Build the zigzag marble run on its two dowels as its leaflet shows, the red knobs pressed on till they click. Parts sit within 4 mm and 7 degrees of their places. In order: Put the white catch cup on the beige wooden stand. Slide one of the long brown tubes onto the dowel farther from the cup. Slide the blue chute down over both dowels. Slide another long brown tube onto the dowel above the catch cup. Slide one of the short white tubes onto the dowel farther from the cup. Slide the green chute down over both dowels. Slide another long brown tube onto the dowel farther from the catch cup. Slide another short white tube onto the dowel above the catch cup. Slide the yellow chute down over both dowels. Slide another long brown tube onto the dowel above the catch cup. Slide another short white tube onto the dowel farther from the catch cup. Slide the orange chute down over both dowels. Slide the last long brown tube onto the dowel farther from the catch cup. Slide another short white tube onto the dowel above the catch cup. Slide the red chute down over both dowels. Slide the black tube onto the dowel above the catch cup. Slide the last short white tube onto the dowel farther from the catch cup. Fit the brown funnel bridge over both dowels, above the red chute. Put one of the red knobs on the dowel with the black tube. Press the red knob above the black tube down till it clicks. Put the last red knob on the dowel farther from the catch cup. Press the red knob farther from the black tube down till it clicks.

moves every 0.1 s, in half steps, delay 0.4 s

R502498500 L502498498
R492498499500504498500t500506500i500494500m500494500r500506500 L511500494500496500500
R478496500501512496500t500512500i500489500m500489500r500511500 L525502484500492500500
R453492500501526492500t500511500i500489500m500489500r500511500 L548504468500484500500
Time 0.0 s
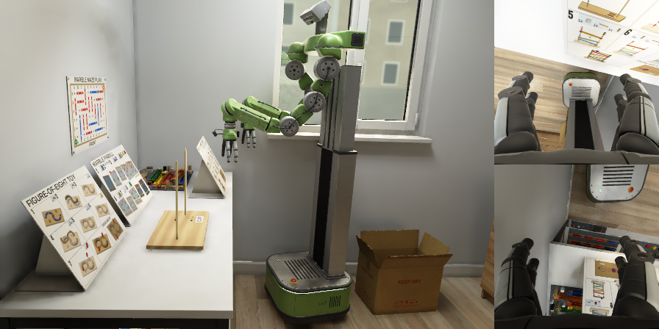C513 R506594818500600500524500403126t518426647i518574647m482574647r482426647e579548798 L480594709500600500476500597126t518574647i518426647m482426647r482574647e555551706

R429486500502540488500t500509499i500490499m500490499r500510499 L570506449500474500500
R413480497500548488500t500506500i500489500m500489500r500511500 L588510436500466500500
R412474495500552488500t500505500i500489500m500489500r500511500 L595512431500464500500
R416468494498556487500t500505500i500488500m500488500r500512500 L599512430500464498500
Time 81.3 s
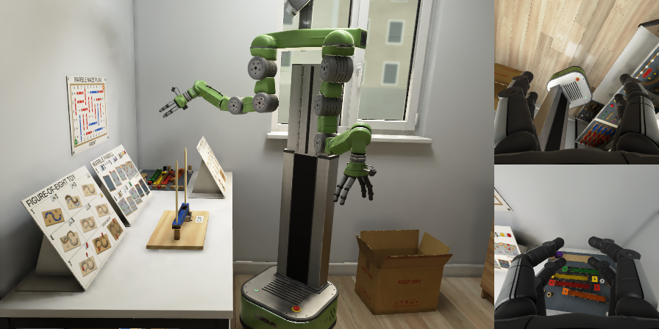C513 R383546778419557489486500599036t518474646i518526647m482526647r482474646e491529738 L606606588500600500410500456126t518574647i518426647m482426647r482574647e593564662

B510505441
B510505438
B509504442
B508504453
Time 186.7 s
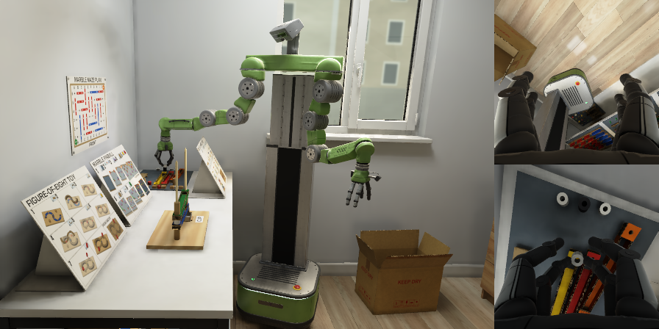C513 R375625806491598519592501539036t518474647i518526646m482517649r482485649e450550765 L635629655500600500433500426126t518574647i518426647m482426647r482574647e596587718

R509470388498462499500
R513472383499462497500
R515474378499462497500
R520476375498464499500
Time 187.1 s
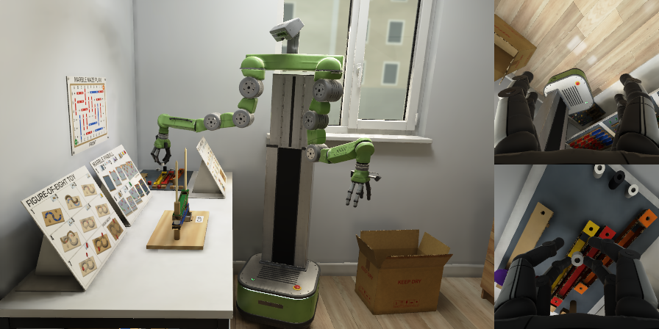C513 R375619785486598516578500563036t518474647i518526646m482517649r482485649e457553755 L635629655500600500433500426126t518574647i518426647m482426647r482574647e596586718

R524478375498464499500
R530480377498464499500
R534484376500466500500
R541488376498468499500e533510467
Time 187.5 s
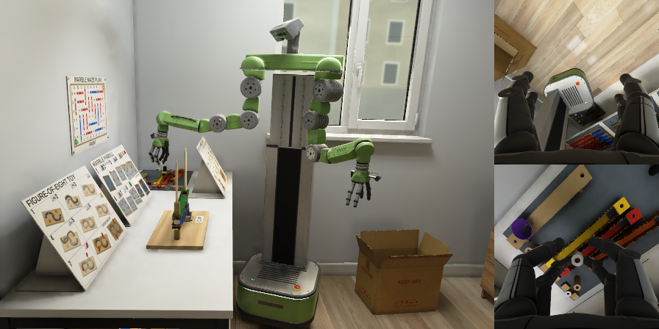C513 R377613760483598512558500582036t518474647i518526646m482517649r482485649e464555746 L635629655500600500433500426126t518574647i518426647m482426647r482574647e596586718

R546490378499468497500
R550494380499470497500
R554498381498472499500
R561504384498472499500
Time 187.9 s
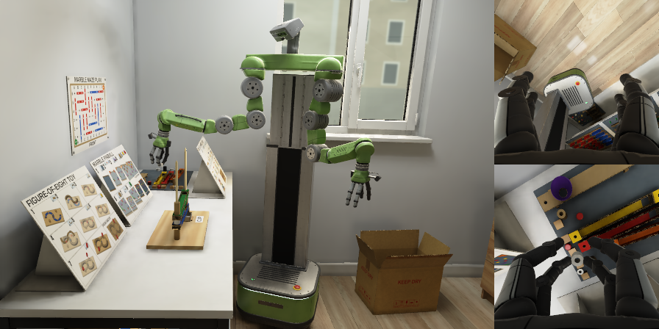C513 R383609734480598508536500593036t518474647i518526646m482517649r482485649e472555738 L635629655500600500433500426126t518574647i518426647m482426647r482574647e596586718

R566506388498474499500
R571510392498474499500
R574514395498474499500
R580518397499476497500
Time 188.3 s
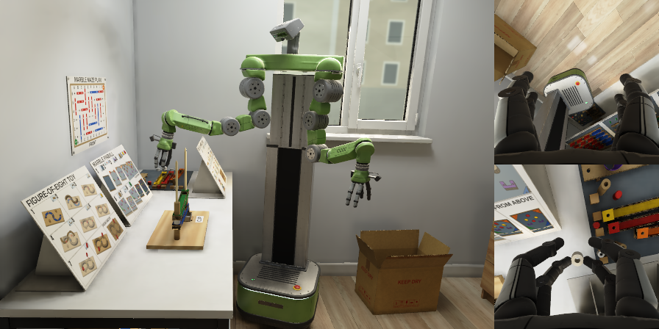C513 R394608709479598504515500599036t518474647i518526646m482517649r482485649e479557732 L635629655500600500433500426126t518574647i518426647m482426647r482574647e596587718

R583520400499476497500
R587524406498476499500e528514489
R588528411498476499500e526516488
R592530412498476499500e522512487
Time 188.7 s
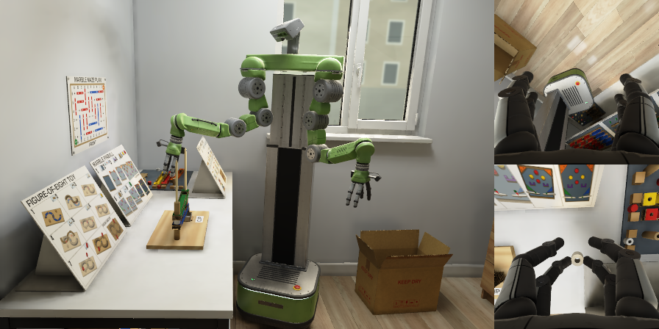C513 R409610686478598500496499600036t518474647i518526646m482517649r482485649e486558728 L635629655500600500433500426126t518574647i518426647m482426647r482574647e596587718

R593530413498476499500e519510483 Le500498500
R593532415498474499500e516510480
R591532414498474499500e511510474 Le500498500
R589532413499472497500
